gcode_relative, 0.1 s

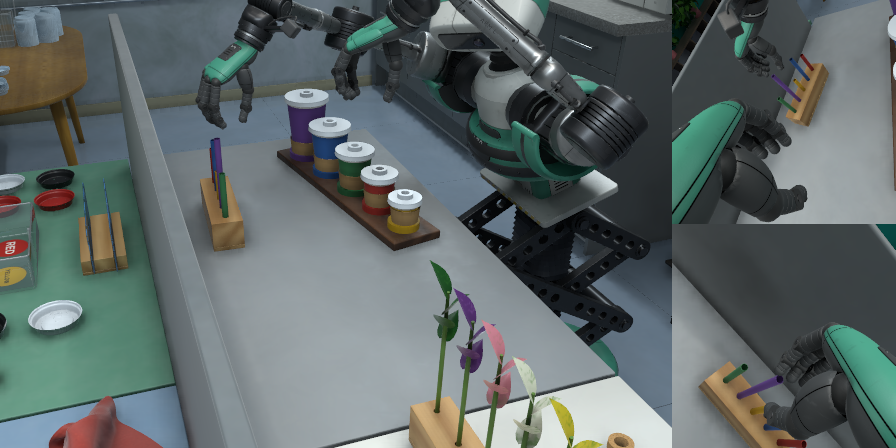R 697 8 1022, -2 0 -100, 96 28 -2, 30, tips 15 25 125, 21 69 125, 4 69 125, -12 70 121, -28 72 109. L 499 204 1112, 1 0 -100, -71 70 0, 44, tips 15 -17 124, 21 -76 126, 4 -76 125, -12 -77 122, -28 -79 110. Base. Camera 922 1284 1495, -28 -83 -48, -95 32 0

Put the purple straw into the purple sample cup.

T1 G91 G1 X6.5 Y-0.7 Z-2.6 A-0.1 B0.1 C-0.3 S29.8
